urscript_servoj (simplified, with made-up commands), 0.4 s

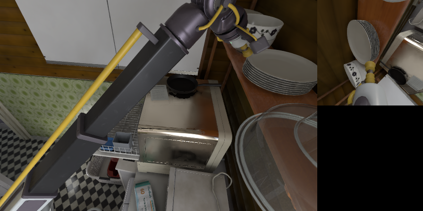R joints 15 135 285 285 0 -87 -100, 902 -232 1819, 72 -19 -67, -68 0 -73, 40. Torso joints 704. Camera 482 -441 2006, 40 60 -69, 84 -54 2
servoj([0.2658, 2.3594, 0.285, 0.285, 0.0017, -1.5211, -1.7493])
rq_move(0)
set_torso([0.704])

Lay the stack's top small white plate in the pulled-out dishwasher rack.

servoj([0.2680, 2.3045, 0.308, 0.308, -0.0003, -1.5081, -1.7471])
